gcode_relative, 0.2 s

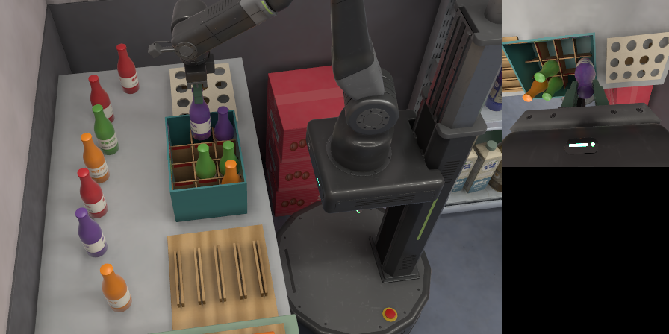R 451 -131 231, 0 0 -100, 0 -100 0, 27. Base. Camera 453 873 1238, -8 -60 -79, -99 14 0

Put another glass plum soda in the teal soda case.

G91 G1 X0.2 Y-0.5 Z-27.8 A0.0 B0.0 C0.0 S0.0
